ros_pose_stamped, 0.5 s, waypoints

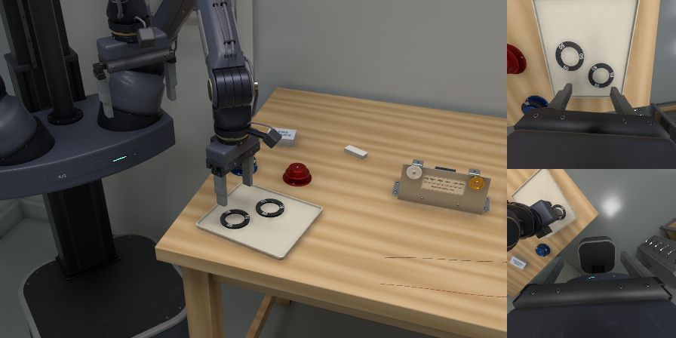R 444 37 268, 0 0 -100, 0 -100 0, 110. L 520 182 62, -1 1 -100, 36 -93 -1, 73. Camera 1317 -276 705, -71 45 -54, 54 84 -2
right_pose: {position: {x: 0.4442, y: 0.0372, z: 0.2681}, orientation: {x: 1.000, y: 0.000, z: -0.001, w: 0.001}}
right_gripper: {position: 0.1100}
left_pose: {position: {x: 0.5196, y: 0.1816, z: 0.0625}, orientation: {x: -0.983, y: -0.181, z: 0.004, w: 0.003}}
left_gripper: {position: 0.0728}

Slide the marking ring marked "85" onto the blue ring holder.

right_pose: {position: {x: 0.4440, y: 0.0371, z: 0.2681}, orientation: {x: 1.000, y: 0.000, z: -0.001, w: 0.000}}
left_pose: {position: {x: 0.5394, y: 0.1671, z: 0.0512}, orientation: {x: -0.975, y: -0.223, z: -0.001, w: 0.002}}
